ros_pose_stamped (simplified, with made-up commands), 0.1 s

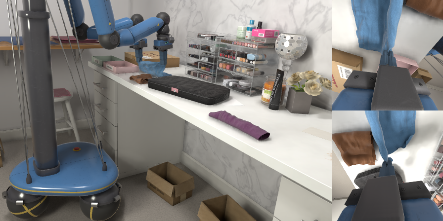R 488 -167 852, 9 2 -100, 98 15 9, 2. L 445 39 833, 10 1 -100, -99 -14 -10, 4. Base. Camera -353 -1533 1126, 51 80 -32, 85 -52 6
right_pose: {position: {x: 0.4878, y: -0.1668, z: 0.8517}, orientation: {x: 0.651, y: 0.758, z: 0.036, w: 0.029}}
right_gripper: {position: 0.0022}
left_pose: {position: {x: 0.4450, y: 0.0386, z: 0.8329}, orientation: {x: -0.754, y: 0.655, z: -0.032, w: 0.036}}
left_gripper: {position: 0.0041}
base: {forward: 0.0000, left: 0.0000, turn_left: 0.000}

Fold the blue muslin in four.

right_pose: {position: {x: 0.4973, y: -0.1637, z: 0.8504}, orientation: {x: 0.648, y: 0.761, z: 0.024, w: 0.022}}
right_gripper: {position: 0.0037}
left_pose: {position: {x: 0.4504, y: 0.0416, z: 0.8326}, orientation: {x: -0.760, y: 0.649, z: -0.024, w: 0.025}}
left_gripper: {position: 0.0049}
